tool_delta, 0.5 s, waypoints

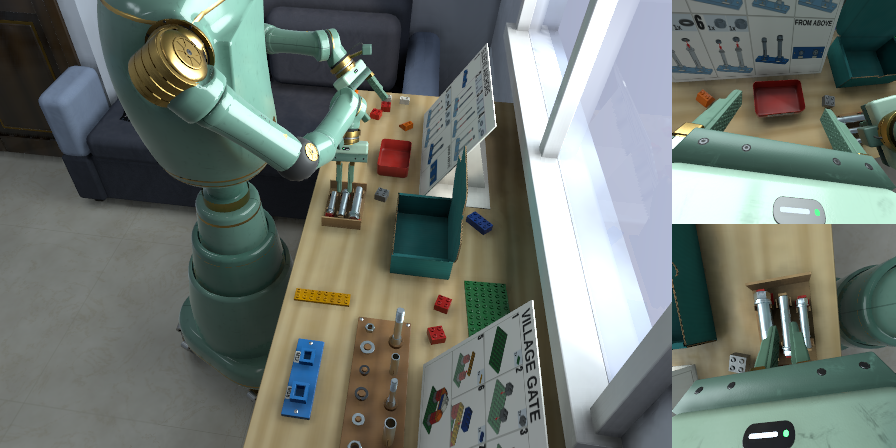R 25 913 1035, -4 90 -44, -100 0 7, 16. L 108 804 1248, 64 70 -33, -46 0 -89, 110. Base. Camera 980, 0 71 70, 100 0 0

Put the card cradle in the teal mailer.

R534500490529499439500 L500500500 B500500500
